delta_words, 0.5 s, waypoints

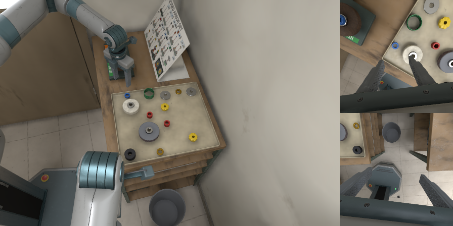R -91 678 121, 0 100 0, 7 0 -100, 128. L -156 857 686, 0 100 1, 82 0 -58, 66. Base. Camera 1020, 7 85 51, 100 -8 0

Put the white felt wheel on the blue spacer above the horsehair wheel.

R right 0 tipaway 0 L right 37 down 83 near 59 cw 1 B500500500
